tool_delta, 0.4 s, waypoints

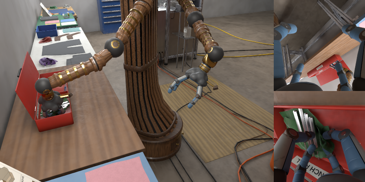R -525 719 1012, -17 87 47, -46 35 -82, 39, tips 0 -30 179, 28 -2 178, -2 28 178, -28 0 179. L 233 608 959, -57 81 -15, 28 2 -96, 160, tips 0 89 179, 90 0 179, 0 -90 179, -90 0 179. Base. Camera 1599, -2 51 86, 100 3 0

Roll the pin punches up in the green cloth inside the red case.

R504505500501499500487t500508500i493502501m502493501r508500500 L500500500500500500499t500500500i501500499m500501500r500500499 B500500500
